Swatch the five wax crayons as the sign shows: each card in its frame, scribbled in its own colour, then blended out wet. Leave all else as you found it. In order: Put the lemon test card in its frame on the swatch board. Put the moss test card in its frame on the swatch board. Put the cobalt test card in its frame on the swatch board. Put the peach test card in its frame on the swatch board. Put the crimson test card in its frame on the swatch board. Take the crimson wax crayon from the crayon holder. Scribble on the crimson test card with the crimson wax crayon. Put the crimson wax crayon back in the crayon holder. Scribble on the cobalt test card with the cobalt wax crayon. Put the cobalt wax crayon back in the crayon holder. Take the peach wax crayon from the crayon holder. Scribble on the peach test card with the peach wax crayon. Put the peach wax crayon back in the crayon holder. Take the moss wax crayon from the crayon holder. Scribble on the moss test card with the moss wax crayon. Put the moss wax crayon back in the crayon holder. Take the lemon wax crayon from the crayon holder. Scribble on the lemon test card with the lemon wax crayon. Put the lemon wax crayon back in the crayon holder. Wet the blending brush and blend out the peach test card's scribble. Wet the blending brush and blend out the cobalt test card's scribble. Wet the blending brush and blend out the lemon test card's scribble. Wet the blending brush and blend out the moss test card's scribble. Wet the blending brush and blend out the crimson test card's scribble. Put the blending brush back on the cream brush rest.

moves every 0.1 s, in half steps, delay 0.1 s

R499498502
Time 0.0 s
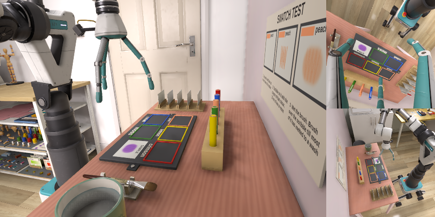C518 R467534392500600500533500594175t500404700i583548700m417548700e411435328

R500498509500496500500t500506500i495497500m505497500
R504500520500490500500t500512500i490494500m510494500
R512500536500478500500t500512500i490494500m510494500
R519502555500468500500t500511500i491495500m509495500
R526502567500458500500t500511500i490495500m510495500
R527504574500454500500t500511500i491495500m509495500
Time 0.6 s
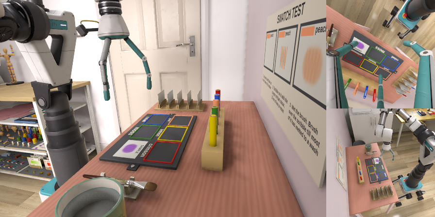C518 R468534396500600500524500597151t500418700i571541700m429541700e415435330

R528504579500450500500t500511500i491495500m509495500
R528504579501450498500t500511500i491494500m509494500
R528504579501450498500t500511500i491494500m509494500e563500549
R528504579501450498500t500511500i490494500m510494500
R528504579500452500500t500511500i490495500m510495500
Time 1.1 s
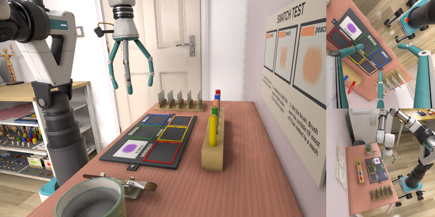C518 R474535410500600500491500600114t500437700i556532700m444532700e429434339

R529502580500450500500t500511500i490495500m510495500
R529504580500452500500t500512500i490494500m510494500
R528504579501450498500t500512500i490494500m510494500
R528504579501450498500t500512500i490494500m510494500
R528504579501450498500t500512500i489494500m511494500
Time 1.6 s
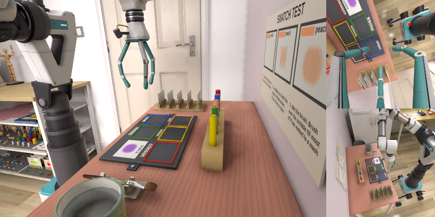C518 R480536425499600500459500591077t500457700i540523700m460523700e442435351

R528504579501452498500t500512500i489494500m511494500
R528504579500452500500t500513500i489494500m511494500
R528504579500452500500t500513500i489494500m511494500
R528504579500450500500t500512500i489493500m511493500
R528508579501450498500t500506500i490494500m510494500
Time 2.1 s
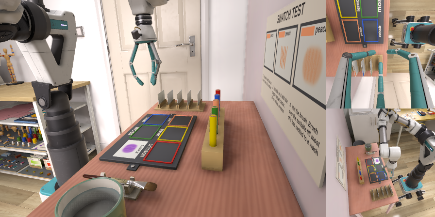C518 R486537440500600500431500572037t500477700i523513700m477514700e453439363

R529514580501450498500t500503500i495497500m505497500e540522567
R529526580501452498500t500503499i496498499m504498499
R529538581501452498500t500501500i499500500m501500500
R525542571501458498500
R520536558501466498500t500499500
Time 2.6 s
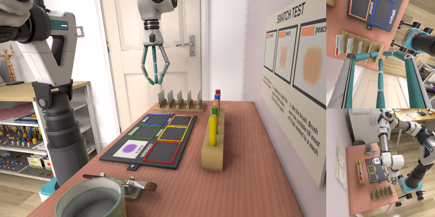C518 R493541455500600500411500545017t500486699i513508699m487508699e461444376

R512524536
R506512520500488500500
R500504509500496500500
hold
hold
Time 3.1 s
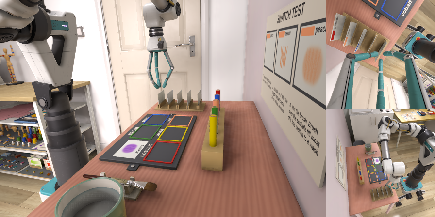C518 R496546463500600500405500531018t500485699i513508700m487508700e465448383

hold
hold
hold
R498496504
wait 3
R499502502
R499514502
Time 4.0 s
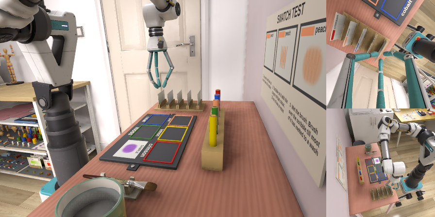C518 R496546463500600500405500531018t500485699i513508700m487508700e465448383

R499528502
R498540504
R498542504
R499532502
hold
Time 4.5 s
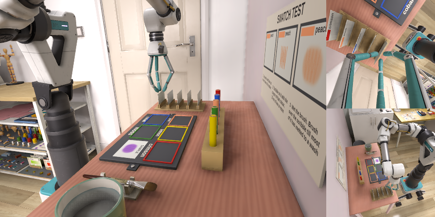C518 R496552463500600500405500531018t500485699i513508700m487508700e466451384

hold
hold
hold
Rt500502500i497498500m503498500
Rt500505500i495497500m505497500
Ri495497500m505497500
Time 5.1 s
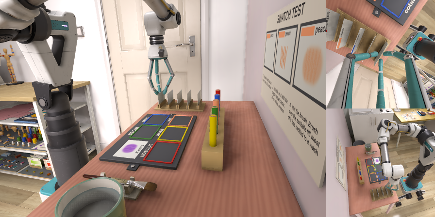C518 R496554463500600500405500531017t500485699i513508700m487508700e467452384

Rt500505500i495497500m505497500
Rt500505500i495497500m505497500
Rt500505500i495497500m505497500
R498496504t500501500i498499499m502499499
R498484504t500504498i493496497m507496497
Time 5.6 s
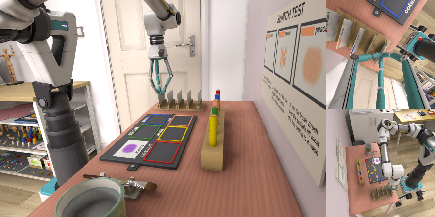C518 R496554463500600500405500531001t500492700i506504701m494504701e467452384

R497466501t500508496i489493494m511493494
R499440493t500511495i486491493m514491493
R498422479t500510496
R504432444501500503500
R507456408503498503500
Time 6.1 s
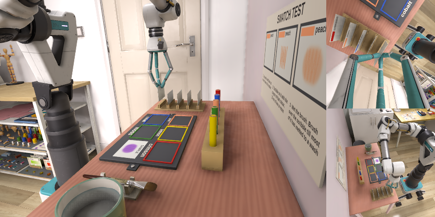C518 R496545461500600500405500531000t500493698i504503699m496503699e465449382

R509482379506498507500
R509496365506500507500
R509502361506500507500e445516385
R506504362504500506500e442518392
R508504363504500506500e440520400
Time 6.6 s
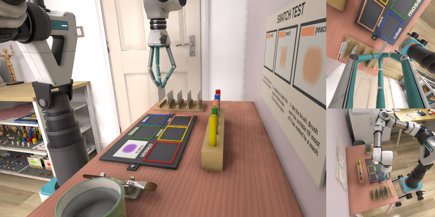C518 R497542437496600504405495531000t500493698i504503699m496503699e457449362

R508506363504500506500e439528404
R509506361504500506500e434526408
R509504361504500506500
R509502361504500506500
R510506364504500506500
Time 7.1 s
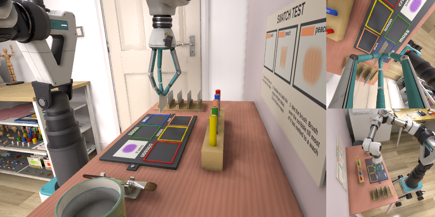C518 R498543410493599508405491530000t500493698i504503699m496503699e444453343

R507520374504498506500
R507534393
R503542427501500503500
R503542460
R500528485500500500500
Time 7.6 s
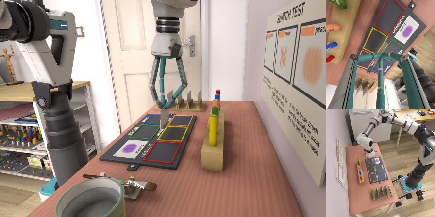C518 R499548388489599511405486529000t500493698i504503699m496503699e434459333

hold
R499504502
hold
hold
R498498504
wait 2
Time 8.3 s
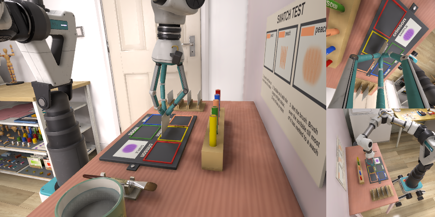C518 R499551386489599511405486529000t500493698i504503699m496503699e434461332

R498496504
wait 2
R498504504
R499512502
R497514501
R496510500497500501500
R497504503492500503500
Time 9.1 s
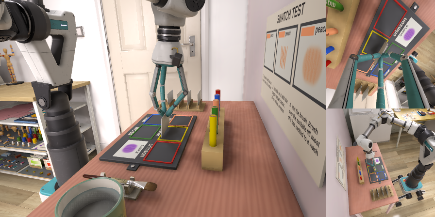C518 R499553387489599511405486529000t500493698i504503699m496503699e434462332

R496502505489500504500e517486516
R497502505490500502500
hold
hold
hold
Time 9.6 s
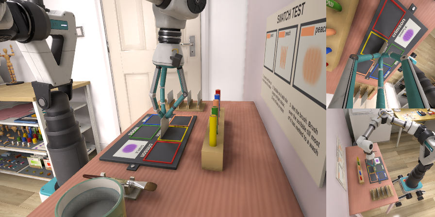C518 R499554387487599506406486530000t500493698i504503699m496503699e436460334

hold
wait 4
R496496505497500501500t500506497i491494495m510494495
R495496506t500491500i506503499m494503499
R495498506t500477501i524513501m477513501
R497504505t500471501i529517501m471517501
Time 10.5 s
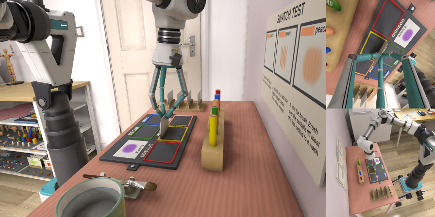C518 R498554387487599505406486530005t500488698i507504698m493504698e436460334

R499512502t500478501
R502518501499500497500
R509524500
R514528498498500495500
R519532498498500495500
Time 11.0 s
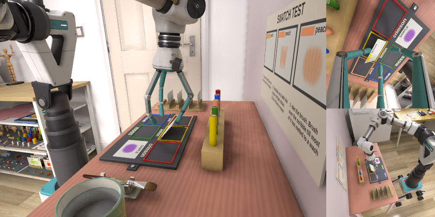C518 R499557387488599504406487530065t500461700i534519699m466519699e437461334

R517534497497500492500
R514532498497500492500
R512526499497500492500
R509518500497500492500
R509510500
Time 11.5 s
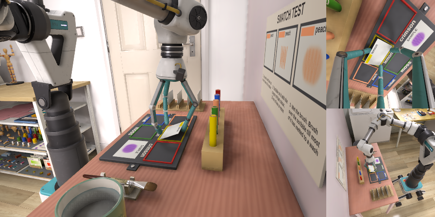C518 R503564386492600502405492530065t500461700i534520699m466520699e438464335

R507504499498500495500
R507500499
R506498501
R504496502
hold
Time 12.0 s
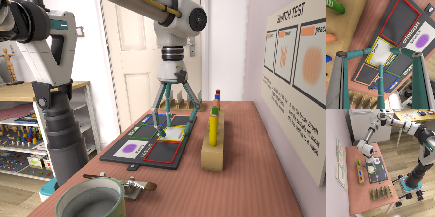C518 R504565385495600502405495530065t500461700i534520699m466520699e439464335

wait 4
R499496502
hold
hold
R499486513t500506500i495498500m505497500
R499472526499500497500t500511500i490495500m510494500
R500448548t500512500i490494500m510494500
R499428570498500495500t500513500i490494500m510494500
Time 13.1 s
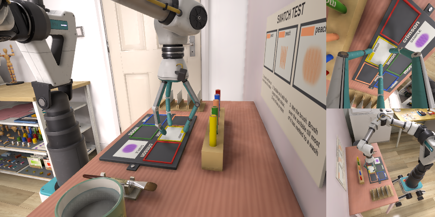C518 R505563386495600502405495530054t500467700i530517699m471517699e439463336

R496416591498500495500t500513500i490494500m510494500
R496416604498500495500t500506500i490494500m509495500
R496428619498500495500t500505500i496498500m504498500e540458556
R498442629e545460565
R497462635t500507498i495497498m506497498
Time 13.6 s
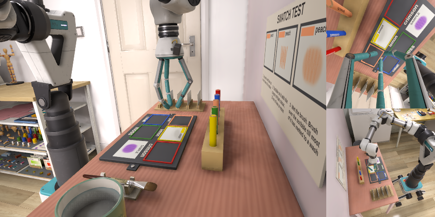C518 R505549403499600500405499530021t500483700i515509699m485509699e444455342

R497476640t500501500i498499500m502499500
R497490642t500499500
R498494644t500497501
R498496644
R498498642
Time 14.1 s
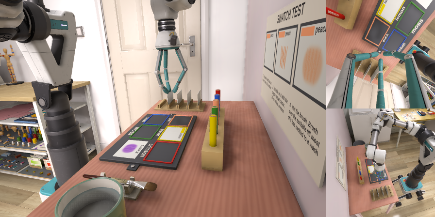C518 R505544429500600500405500531017t500485699i513508699m487508699e456451359

R497502640e545500604
R496508633e539504602
R497526602501500498500e531514580
R498544567
R498552532
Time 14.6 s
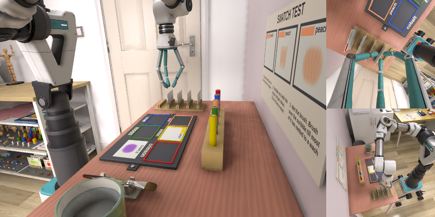C518 R506545456500600500405500531017t500485700i513508699m487508699e465451380

R500546513
R498530504
hold
hold
hold
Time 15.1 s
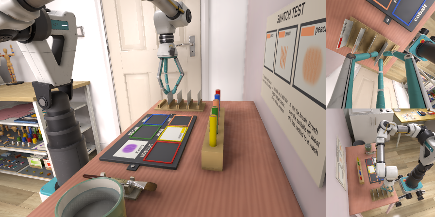C518 R506554460500600500405500531017t500485700i513508699m487508699e467456383

hold
Rt500505500i496497500m504498500
hold
Rt500505500i496497500m504497500
Rt500505500i496498500m504497500
Rt500505500i496498500m504498500
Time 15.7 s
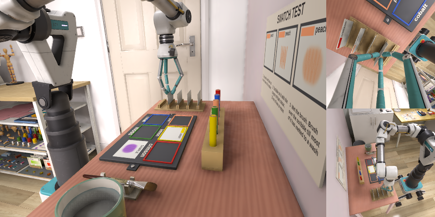C518 R506554460500600500405500531008t500490700i510505699m491505699e467456383

Rt500505500i496498500m504498500
Rt500500499i496497500m500499500
Rt500502499i499499499m501499499
Rt500507497i495496497m506496497
Rt500512496i491494495m512493495
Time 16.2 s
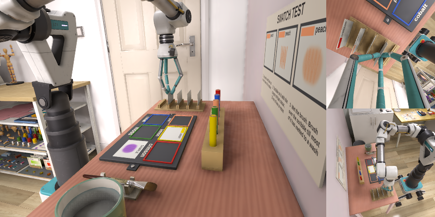C518 R506554460500600500405500531002t500492700i505504700m493504700e467456383

Rt500513495i487491494m514491494
Rt500512496
R498490504
R498474504
R495450496
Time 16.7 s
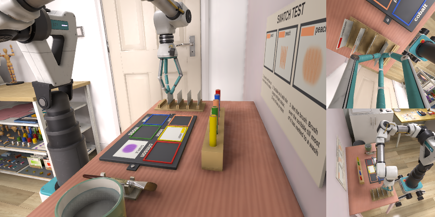C518 R506553460500600500405500531000t500495699i505504699m496504699e467456383

R492426483
R481424456501500503500
R467446419505500504500
R454474389506500507500
R448494368506500507500
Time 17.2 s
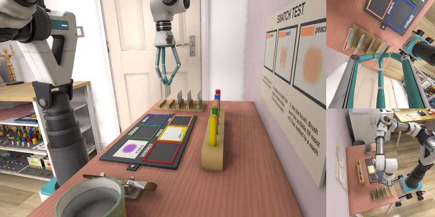C518 R503542452499600501405499531000t500495699i505504699m496504699e464450376

R446502363506500507500m511490495
R444504362506500507500e423514370
R444504364505500509500e416516376
R444504364505500509500e408514383
R445504365505500509500
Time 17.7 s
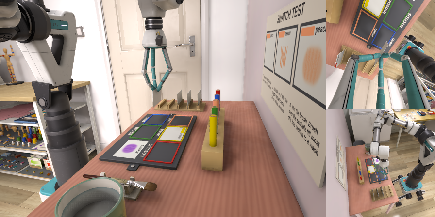C518 R491542425495600506405493530000t500495699i505504699m496504699e449451350

R446504363506500507500
R447512370506500507500
R452524379506500507500
R459536406
R475544440
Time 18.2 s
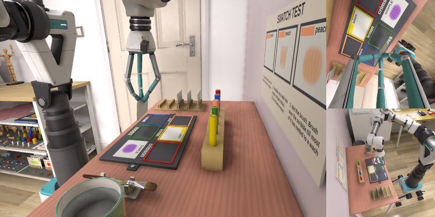C518 R481545399490599511405488530000t500495699i505504699m496504699e429456330

R487540472
R495526491i489490495m512490494
hold
hold
R498498504500500500500
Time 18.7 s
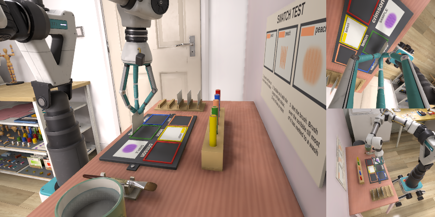C518 R478551393489599511406487530000t500494699i505503699m496503699e424460325

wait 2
R499504502
R497512501
R497514501497500501500
R496510500495500502500e505500503
R497504503492500503500e515488511
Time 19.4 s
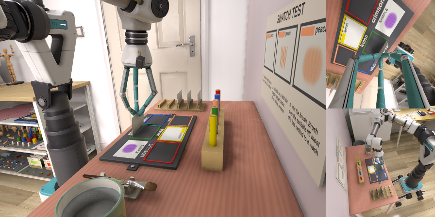C518 R478553393489599511406486530000t500494699i505503699m496503699e424461325

R496502505489500504500
R497500505
hold
Rm511490494
hold
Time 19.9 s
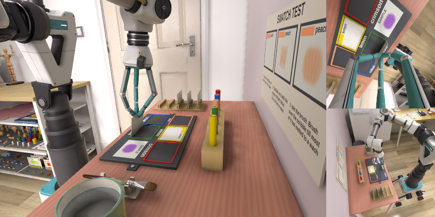C518 R478554394487599506406486531000t500494699i505503699m496503699e427459328

hold
hold
R496498505498500499500t500506498i494495497m505495497
R493498506497500501500t500501500i500500501m500500501
R495500506t500499500i501500500m499500500
R497506505t500499500i502501500m499501500
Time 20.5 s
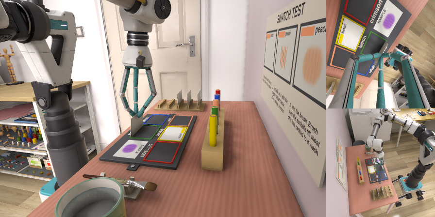C518 R477554394487599505406486531001t500493700i506504700m495504700e427459328

R501512503498500499500t500498499m498500499
R502520501499500497500t500498500i503501500m498501500
R507524499498500495500t500491500i507504500m492504500
R513530500t500487500i512506500m488506500
R519532498499500493500t500484500i514508500m485508500
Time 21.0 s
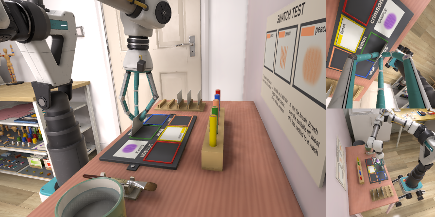C518 R478557394488599504406487531014t500486700i511507700m489507699e428460328

R519534498497500492500t500484500i515508500m485508500
R514530498497500492500t500484500i515509500m485509500
R510526498497500492500t500488500i511506500m489506500
R507518499497500492500
R507512499t500498500
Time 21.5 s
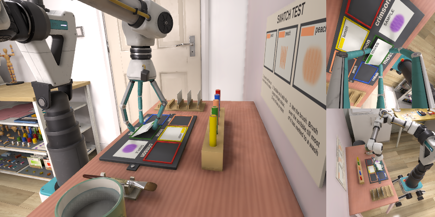C518 R481564393492600503405492531063t500461700i533519700m467519699e430463329

R509504500
R509500500499500497500
hold
hold
hold
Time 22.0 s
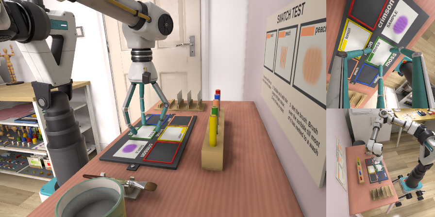C518 R483565392495600502405495531065t500461700i534519700m466519699e430463329

hold
R506484511t500506500i495497500m505497500
R511468525499500497500t500512500i490494500m509495500
R521440549498500495500t500512500i489494500m510494500
R531418571t500513500i489494500m510494500
R541410594498500495500t500513500i489494500m510494500e555450558
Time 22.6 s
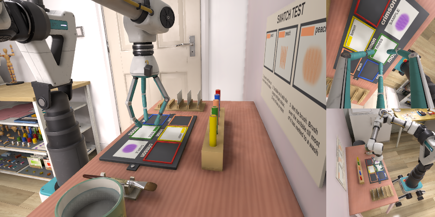C518 R485560396497600501405496531042t500473700i524514700m476514699e432461330

R547412608498500495500t500506500i495497500m510495500
R554430622498500495500t500505500i495497500m504498500
R559448631t500502499i498499499
R561470636t500507498i492496498m505497498
R564484639t500501500i499499500m502499500
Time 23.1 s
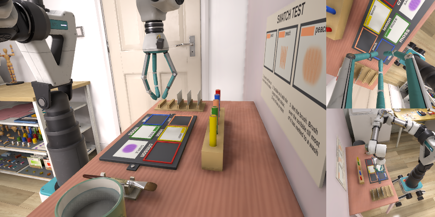C518 R496545417499600500405499531020t500485699i514508699m485509699e445452345

R563494641t500502499i497498499m503498499
R565496642t500497501i503501501m499501501e572508626
R564498639i502501501
R562502634
R547522608
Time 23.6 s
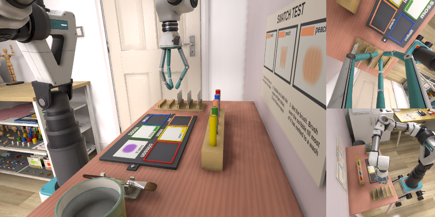C518 R510544444499600500405499531017t500485699i513507699m487508699e462453369

R533542577
R517554541
R507552519
R502534505
hold
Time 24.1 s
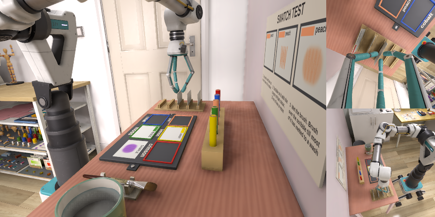C518 R516552456499600500405499531018t500485699i513508700m487508699e468459384

hold
hold
hold
Rt500505500i495497500m504497500
hold
Rt500505500i495497500
